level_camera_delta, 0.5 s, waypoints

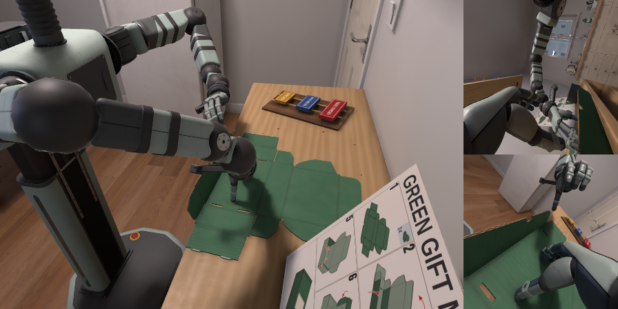R -2 502 538, -6 100 4, 23 -3 97, 72, tips 16 1 106, 18 89 104, 4 82 107, -11 90 102. L -47 408 663, 27 55 -79, 28 74 61, 71, tips 12 3 105, 18 -81 106, 3 -81 105, -10 -81 102. Base. Camera 1399, -2 60 80, 100 4 0

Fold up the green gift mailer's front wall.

R454502527504504517508t497490498m500510498 L590494560517505530509t500508499i500492499m500491500r500491500 B500500500
